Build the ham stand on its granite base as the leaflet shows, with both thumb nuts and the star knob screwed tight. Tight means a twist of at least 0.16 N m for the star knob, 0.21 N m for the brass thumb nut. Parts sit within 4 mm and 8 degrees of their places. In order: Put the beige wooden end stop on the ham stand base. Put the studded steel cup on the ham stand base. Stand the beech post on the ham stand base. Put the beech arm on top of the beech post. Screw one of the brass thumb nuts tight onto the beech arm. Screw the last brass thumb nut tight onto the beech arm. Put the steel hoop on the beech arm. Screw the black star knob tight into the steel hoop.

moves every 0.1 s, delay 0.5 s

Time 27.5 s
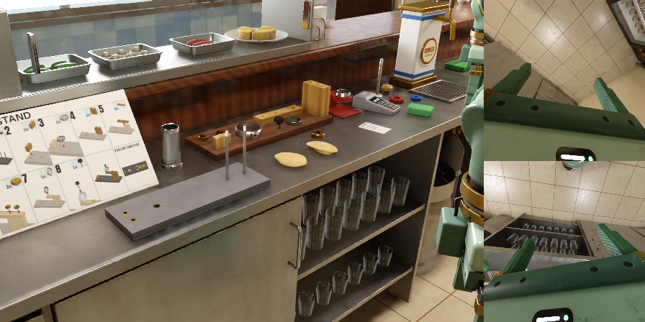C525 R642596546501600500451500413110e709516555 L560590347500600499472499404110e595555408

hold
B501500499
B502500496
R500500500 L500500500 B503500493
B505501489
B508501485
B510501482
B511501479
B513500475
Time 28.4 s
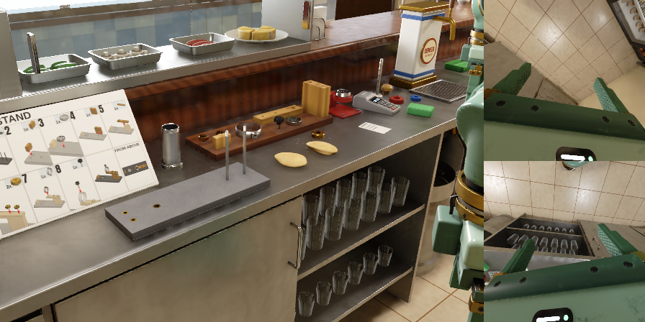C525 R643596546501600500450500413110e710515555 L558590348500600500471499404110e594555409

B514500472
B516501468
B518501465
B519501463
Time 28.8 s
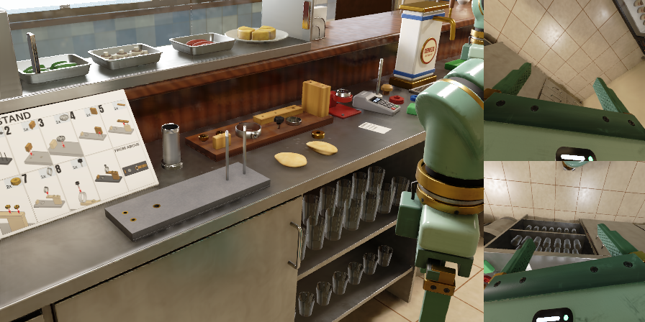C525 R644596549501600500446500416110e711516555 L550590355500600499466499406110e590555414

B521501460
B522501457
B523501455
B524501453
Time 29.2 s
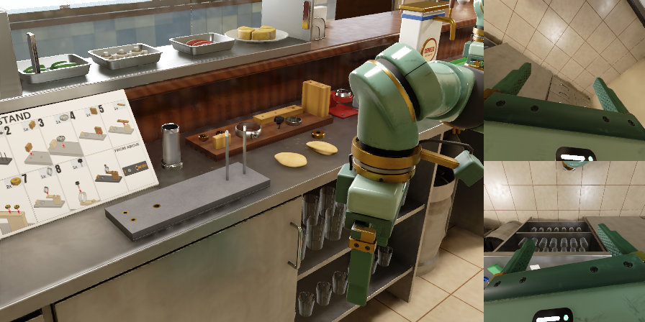C525 R648596556501600500439500421110e715516555 L537590371500600500458499409110e582555425

B526501450
B527501448
B527501447
B528501445
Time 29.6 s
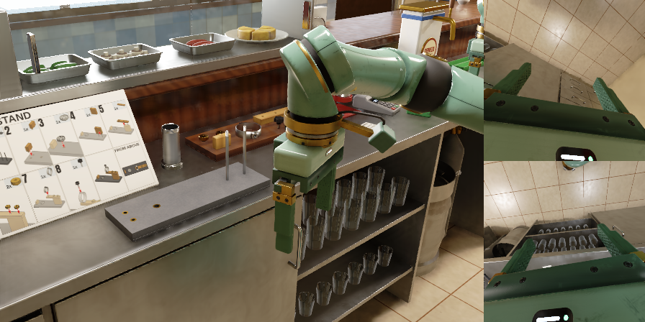C525 R654596563501600500429500429110e720516554 L521590394500600500447499415110e572555441

B529502444
B530502442
B530501442
B530501442
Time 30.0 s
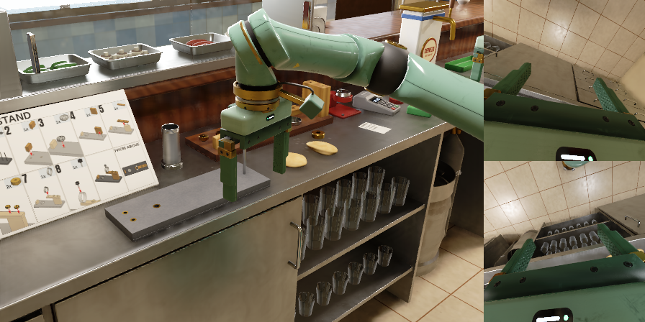C525 R662596572501600500419500441110e726516553 L504590425500600500434499424110e563555463

B530501441
B530501441
B530501442
B531501441
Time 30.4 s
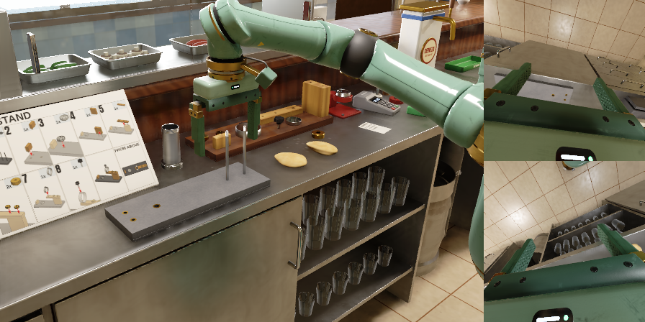C525 R673596579501600500410500456110e733516550 L492590463500600500422499437110e556555490

B530501443
B529501443
B528501444
B528501445
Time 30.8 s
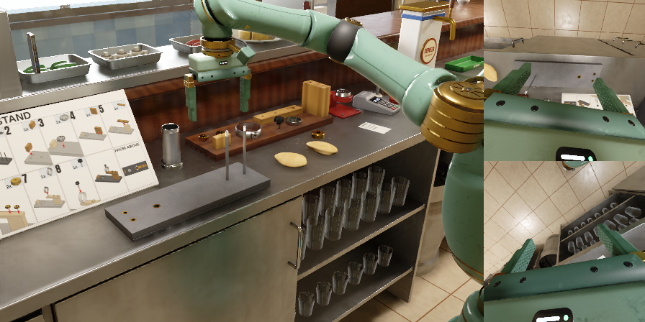C525 R686596585500600500404500473110e739516545 L487590503499600500412499452110e555555518

B528501447
B527501448
B525501450
B525501452
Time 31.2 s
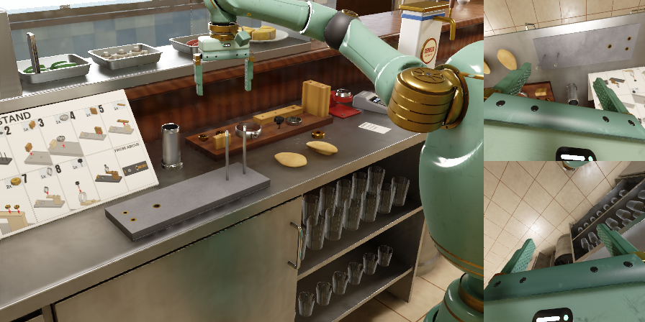C525 R699596589500600500400500490110e745516540 L489590543499600500405499468110e558555546

B524501455
B522501457
B520501460
B520501462
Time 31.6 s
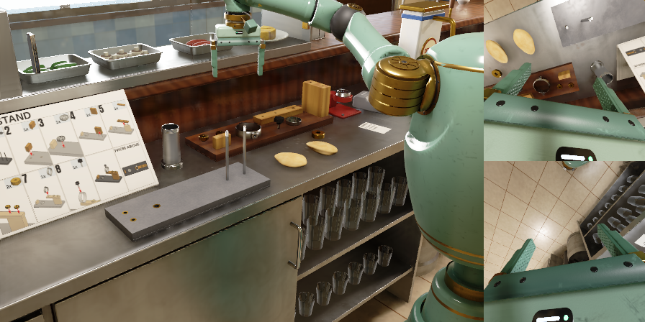C525 R712596590500600499400500506110e749516535 L497590579499600500401499484110e566555571

B518501465
B516501468
B514501472
B513501475
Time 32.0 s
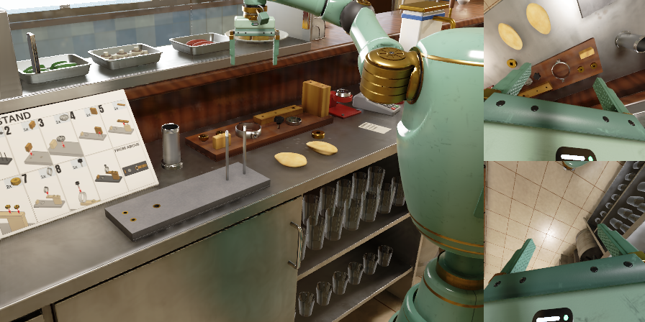C525 R723596590500600499402500520110e752516529 L508590608499600500400499498110e576555591

B511500479
B509500482
B508501485
B506501489
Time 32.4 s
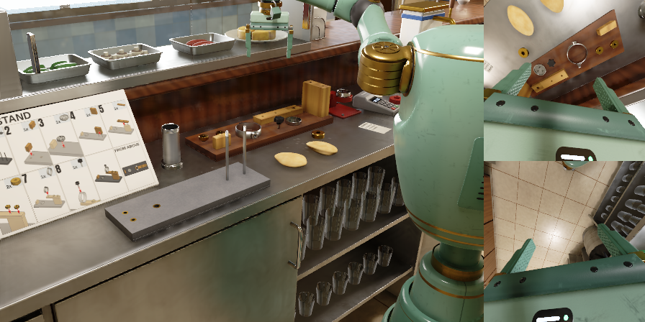C525 R731596588500600499405500530110e753516525 L519590629499600500400499508110e585555605

B504500493
B502500496
hold
L500499499
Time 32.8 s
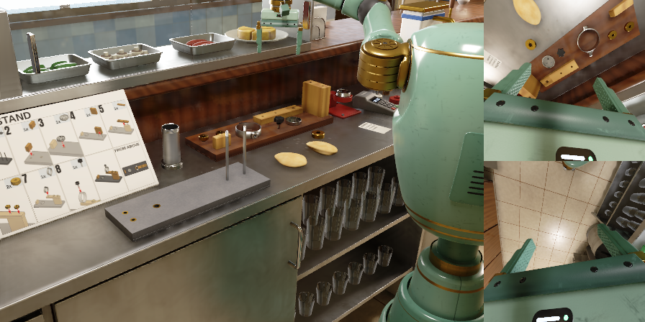C525 R736596587500600499407500536110e754516522 L527590641499600500401499514110e592555614

hold
hold
hold
L496502496500505500500
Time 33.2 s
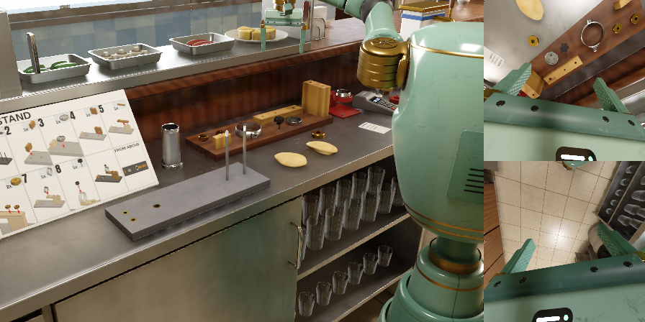C525 R737596586500600499407500538110e754516521 L529590644499600500401499516110e594555617

L489505491501512501500
L479513484502524502500
L470521477503536503500
L463526472503543505500
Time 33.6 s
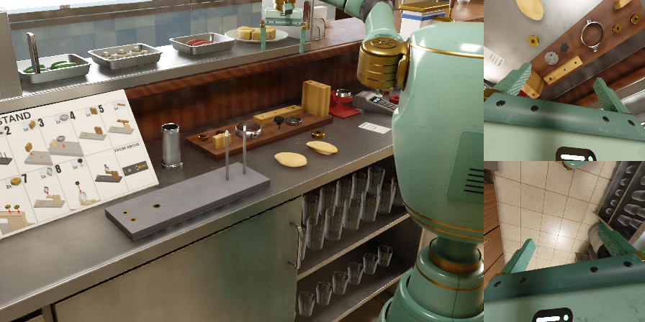C525 R737596586500600499407500538110e754516521 L529590644499600500401499516110e594555617

L461528470502547506500
L461529470501548507500
L461531470501548508500
L461533470501548509500e469493498
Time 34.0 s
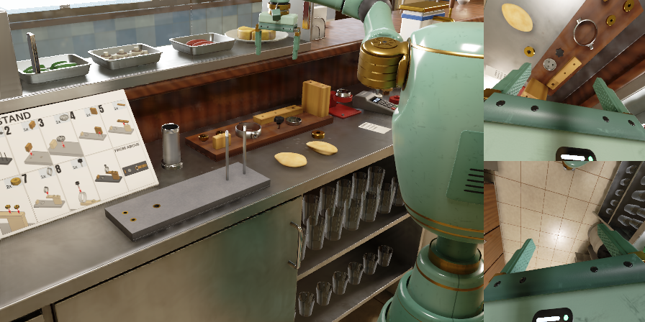C525 R737596586500600499407500538110e754515521 L523595639498600503410497542110e593555617

L462533471500548510468e464493496
L463534472499547511500e464496495
L466535474499545511500e461499493
L470537478498543511500
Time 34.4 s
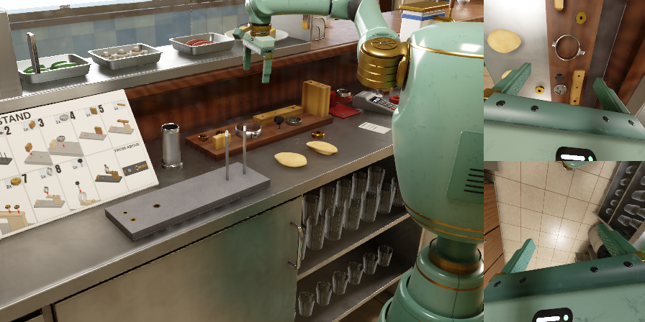C525 R737596586500600499407500538110e754516521 L506607626493599509460489591110e584553617

L476537482498539511500
L486530489499527508500
L494522495499515505500
L499513499
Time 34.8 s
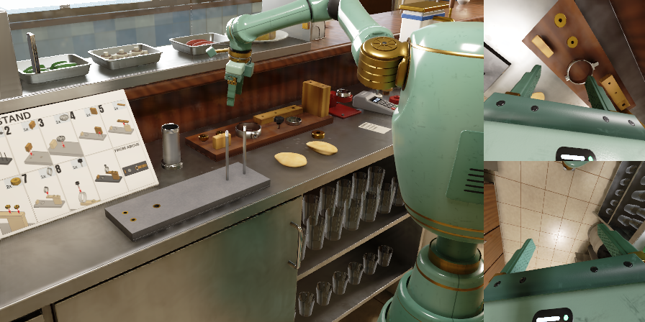C525 R737596586500600499407500538110e754515521 L490623613488598515532490594078e569550615

L500507499500501501500
hold
L500500500
hold
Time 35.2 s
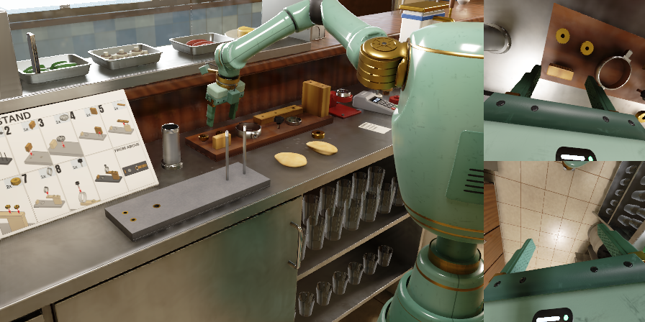C525 R737596586500600499407500538110e754516521 L481637607484597519573499568078e555552612

hold
L500505499
L501511497500501500500
L501516497
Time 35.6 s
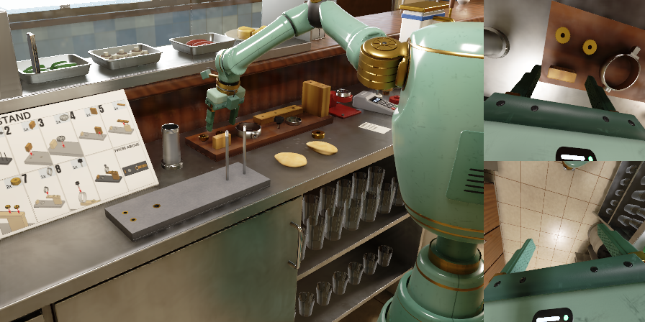C525 R737596586500600499407500538110e754516521 L481640606483597519575500566078e554554613

L501519497
L500520498
L500518499
L500514500
L500509500
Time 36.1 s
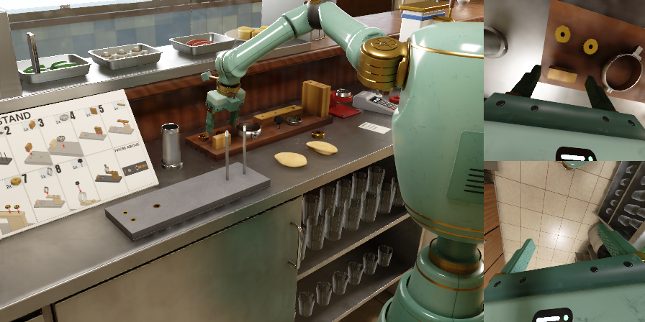C525 R737596586500600499407500538110e754516521 L482642606483597519576500565078e553556613

hold
hold
L501500499501501500466
hold
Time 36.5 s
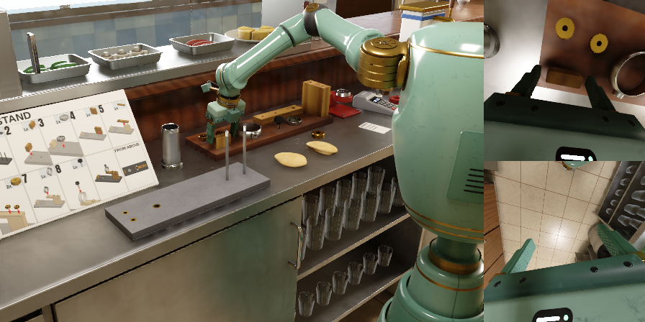C525 R737596586500600499407500538110e754516521 L482651606483597519576500565078e551561613

L500500500500500500500
hold
L500499500
L500494499e500493499
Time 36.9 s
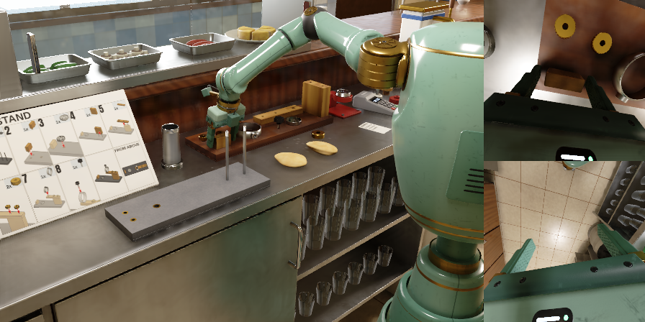C525 R737596586500600499407500538110e754516521 L481653606483597519576500565078e551563613

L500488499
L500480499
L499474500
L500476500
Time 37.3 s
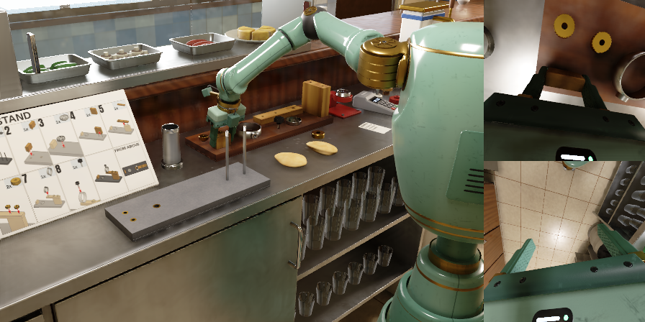C525 R737596586500600499407500538110e754516521 L482653606483596520576500565057e551563613

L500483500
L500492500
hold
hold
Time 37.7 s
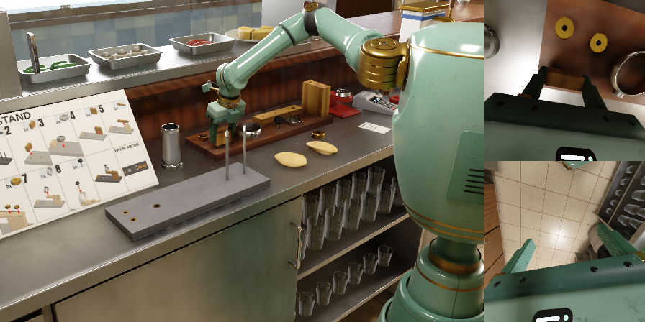C525 R737596586500600499407500538110e754516521 L482649605483596520576500565058e552559613

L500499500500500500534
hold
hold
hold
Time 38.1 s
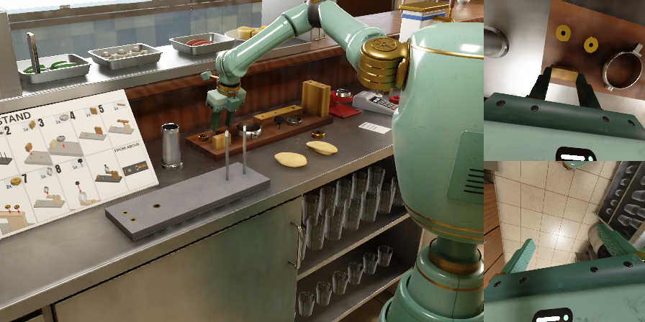C525 R737596586500600499407500538110e754516521 L482641605483596520576500565044e553554612

L500501500
L500505499
L500510499
L500515499
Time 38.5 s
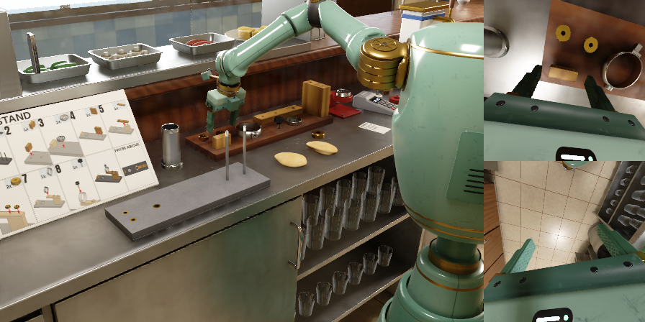C525 R737596586500600499407500538110e754516521 L482641606483596520576500565078e553554612

L500519499
L500519499
L500517499
L500512500
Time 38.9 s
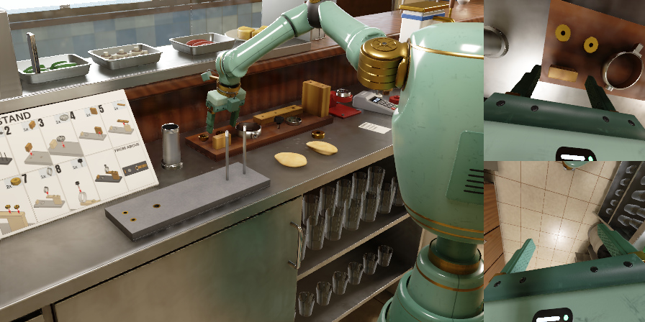C525 R737596586500600499407500538110e754516521 L482642605483596520576500565078e553555612

L500508500
hold
hold
hold
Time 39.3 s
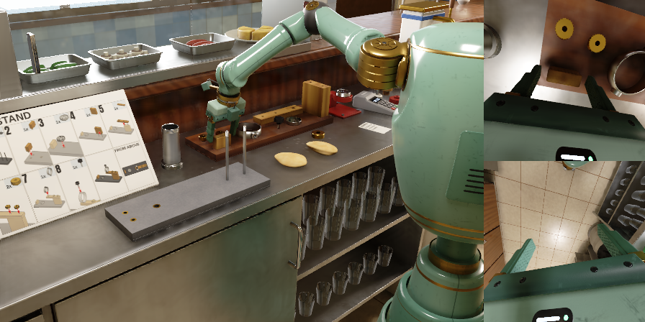C525 R737596586500600499407500538110e754516521 L482650605483597520576500565078e551560613

L500500499499500500466
hold
hold
L500499500
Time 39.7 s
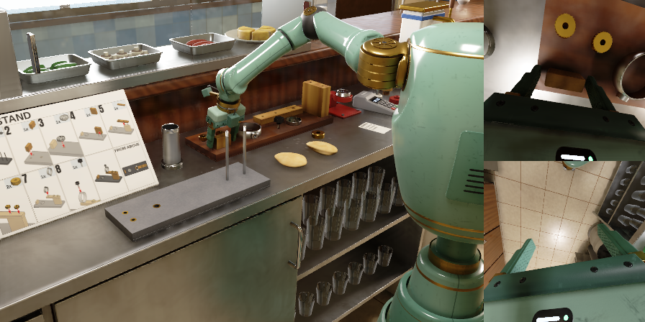C525 R737596586500600499407500538110e754516521 L482654605483596520576500565078e551563613

hold
hold
hold
L500494500
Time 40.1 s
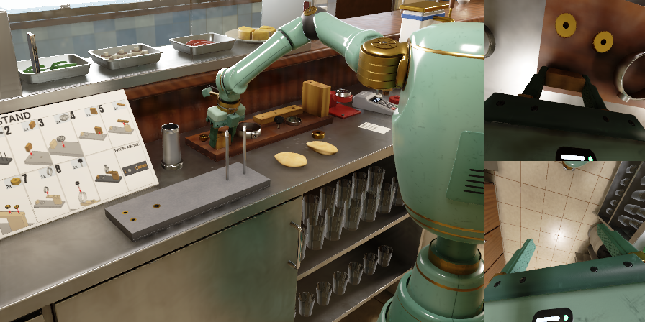C525 R737596586500600499407500538110e754516521 L482653605483597519576501565057e551563613

L500488499
L500480499e502483498
L500474500e504479497
L500476500e506485499
L500483500
L500492500
hold
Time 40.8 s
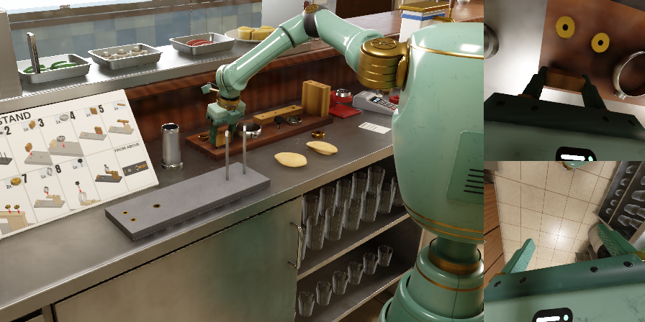C525 R737596586500600499407500538110e754516521 L482650605483597519576501565057e551561613

hold
L496498493500497500500
L492497484500493499500
L485496469500487498500
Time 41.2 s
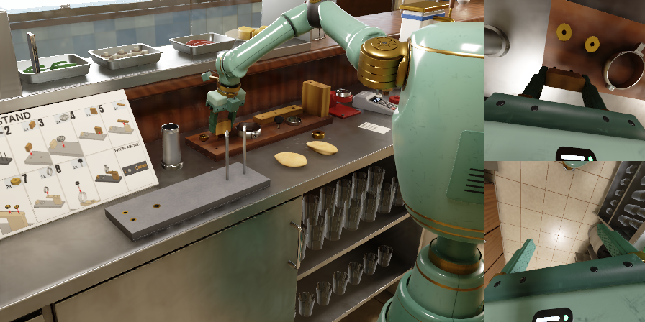C525 R737596586500600499407500538110e754515521 L482641605483597519576501565057e553555612

L477495456499482498500
L473495448499478497500
L472495445499476497500
L472495443498476498500
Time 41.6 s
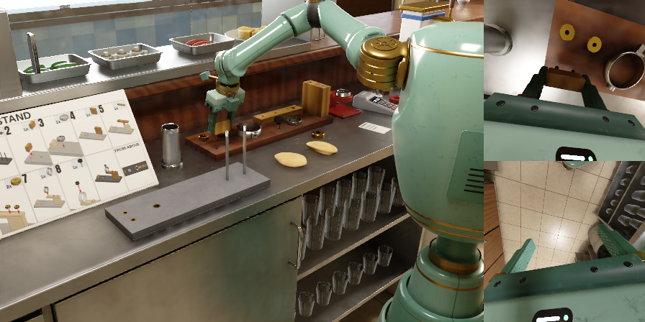C525 R737596586500600499407500538110e754515521 L481641603483597518574501567057e553554612

L471496443498476499500
L471497443499476500500
L471497443499476500500
L472497444499476500500
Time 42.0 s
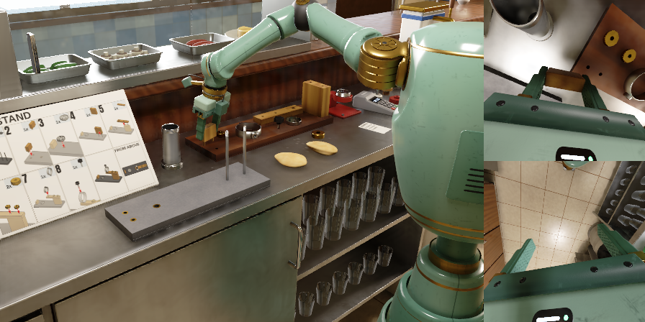C525 R737596586500600499407500538110e754515521 L471639583482598513552498586057e543556607

L472498444499476501500
L471499444499476502500
L471500443499476502500
L471501443499476503500
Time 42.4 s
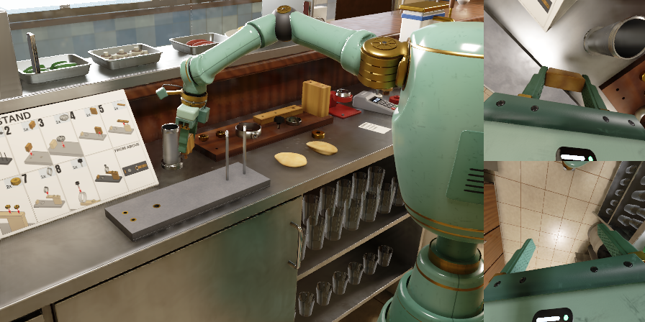C525 R737596586500600499407500538110e754515521 L459637558482598504517499598057e528561597

L471503443499476504500
L472507446499477504500
L475511452499479504500
L481515465499483504500
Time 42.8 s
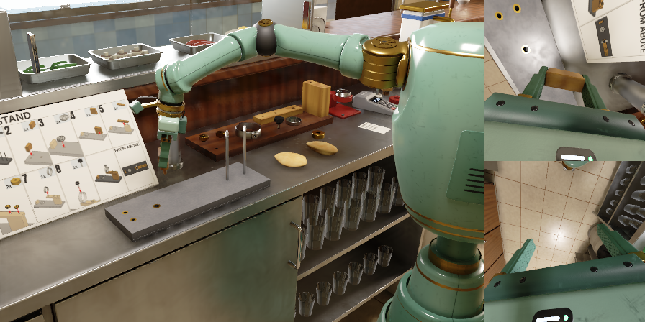C525 R737596586500600499407500538110e754515521 L447637533481598496480500598057e515567582

L488517479499488504500
L494514492500494502500
L498508500
hold
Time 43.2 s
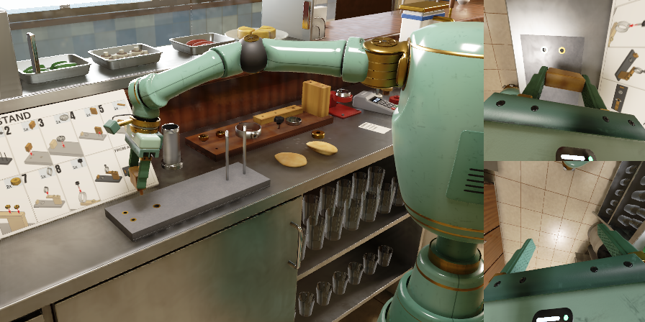C525 R737596586500600499407500538110e754515521 L436639508481597487447501585057e505573560

L500501501
hold
hold
L502501500
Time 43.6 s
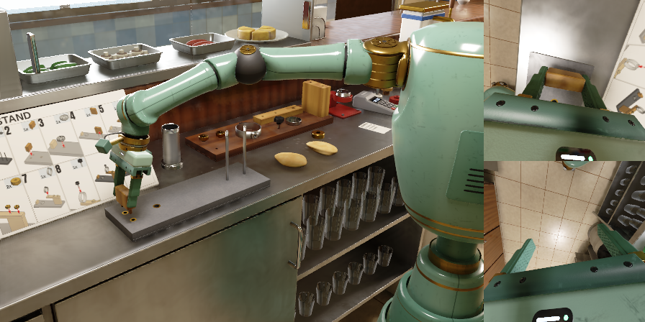C525 R737596586500600499407500538110e754515521 L432646500480597484435499576057e503576545

L503502499499500500500
L503502499
L503502499
L502502499500500499500
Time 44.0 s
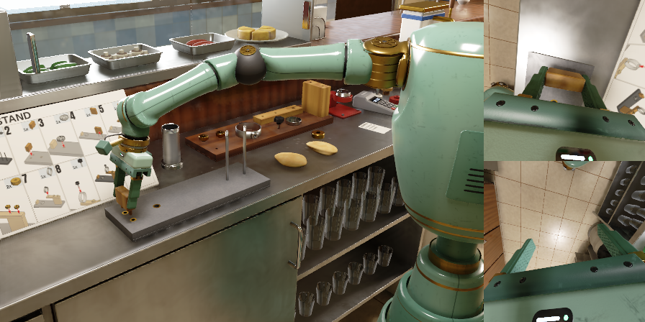C525 R737596586500600499407500538110e754515521 L432646500480597484435499576057e503576545

L500503500
L500504500
L500505500
L500507500
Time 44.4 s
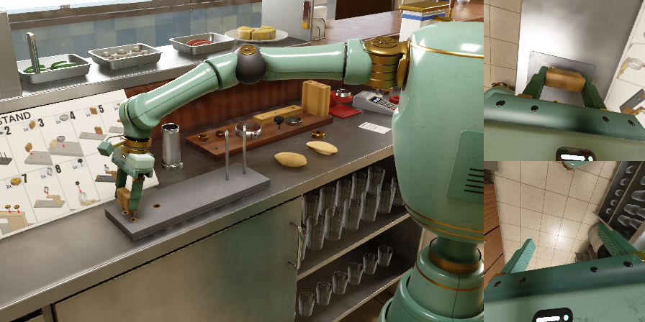C525 R737596586500600499407500538110e754515521 L433647500480597483435500576057e503576546

L500508500
L500509500
L500508500
L500505500
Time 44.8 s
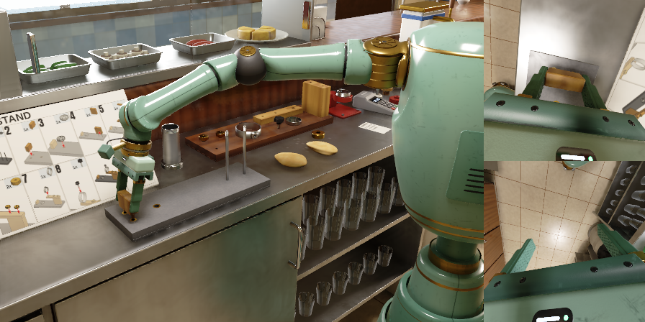C525 R737596586500600499407500538110e754515521 L433649500481597483435500576057e503576546

L500501500
hold
hold
L500501500500500500517
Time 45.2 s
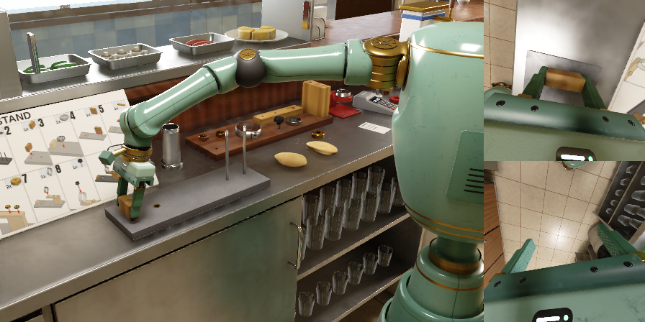C525 R737596586500600499407500538110e754515521 L433653500481597483435501576057e503577544

hold
hold
hold
L500497499
L500493499
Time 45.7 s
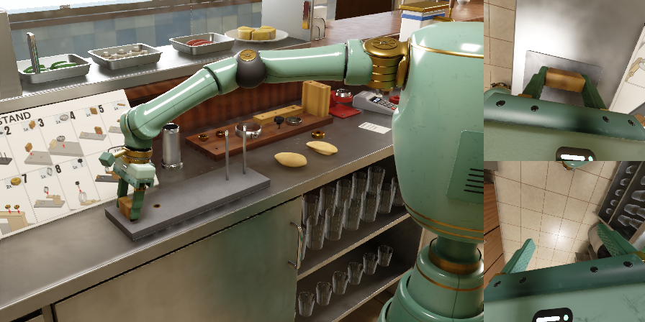C525 R737596586500600499407500538110e754515521 L433653500481597483435500576057e503578543

L501485500
L501476502
L509473511500502499500
L521476528500505498500
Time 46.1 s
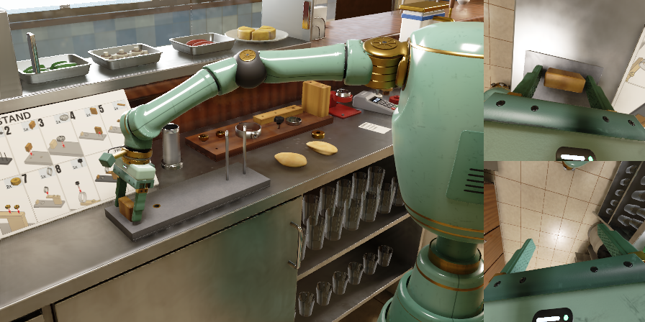C525 R737596586500600499407500538110e754515521 L433654500481597483435500576074e503578544

L531481542500507497500
L536486548500508496500
L537490549500508496500
L538492550500508496500
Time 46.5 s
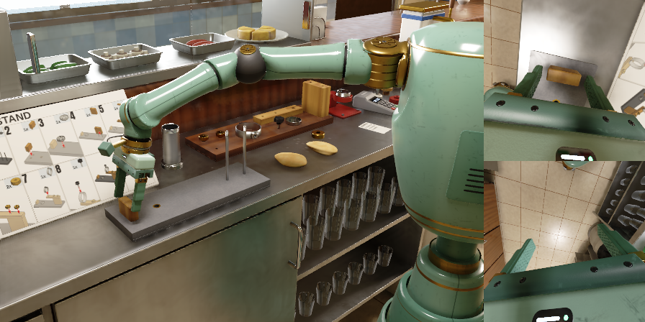C525 R737596586500600499407500538110e754515521 L434646501481597483435501576074e504576547

L538494551500508496500
L538496551500508495500
L538497551501508495500
L538497552501508496500
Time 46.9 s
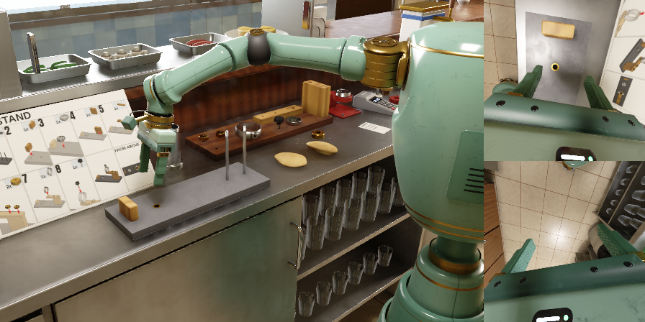C525 R737596586500600499407501538110e754515521 L446638519482597485444502583074e509571571

L538497551500508496500
L538497551500508496500
L538498551501508496500
L538499551501508496500
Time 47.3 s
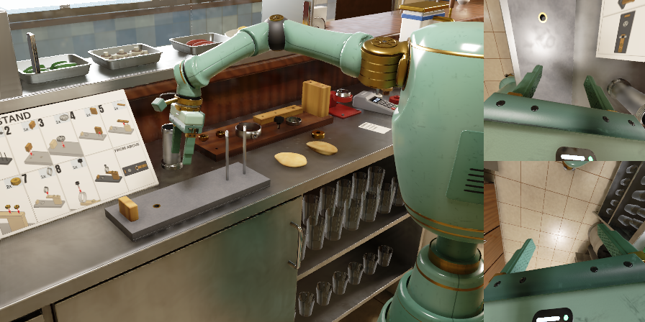C525 R737596586500600499407501538110e754515521 L462635542485598487455504589074e522566592

L538500550501508496503
L538500550501508496500
L538500551500508497495
L538501551500508497500
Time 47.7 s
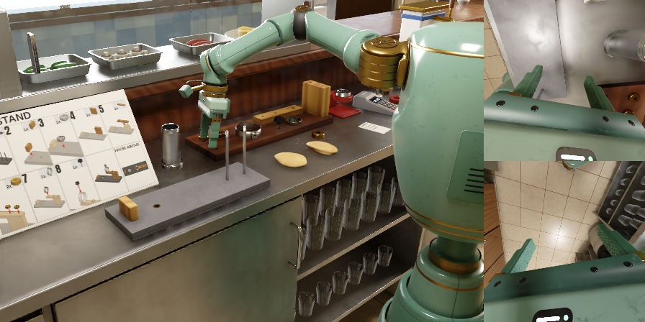C525 R737596586500600499407501538110e754515521 L477634564487599490466505594074e541562608

L537501551501508497500
L537501551502508497500e537496501
L537502551502508497500
L537502550501508497500
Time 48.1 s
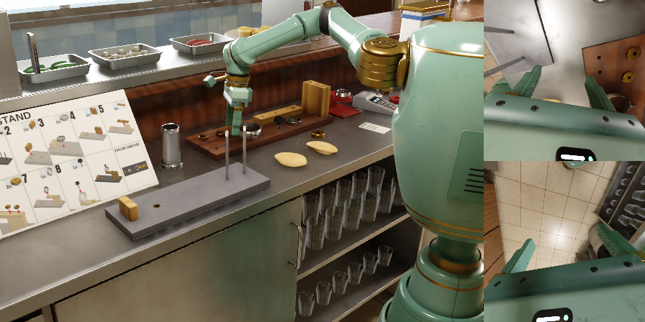C525 R737596586500600499407501538110e754515521 L493634587490599492477505597077e561560616

L536503550501508497500
L536504550502508497500
L537506550502508498500
L536507550502508498500
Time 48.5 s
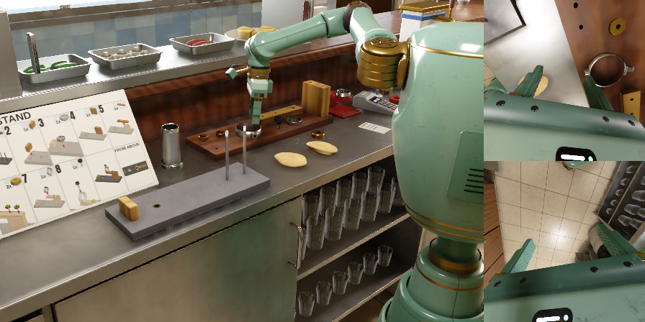C525 R737596586500600499407501538110e754515521 L509634610493600495490505599072e581560619

L535509549502508497500
L533513547502508498500e507510499
L526516537502506498500
L516519522502504499500
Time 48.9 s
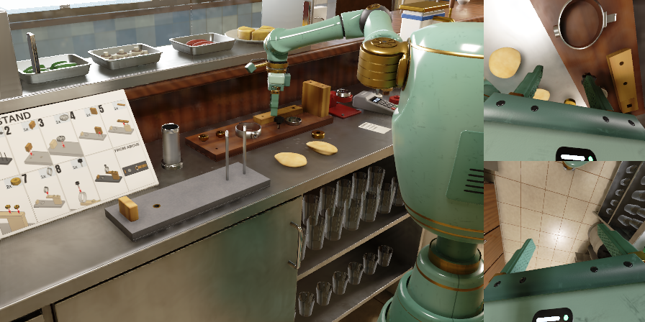C525 R737596586500600499407501538110e754516521 L525636632496600497502503600072e594562618

L506517509501502499500
L501510503
L499504500501500500500
hold
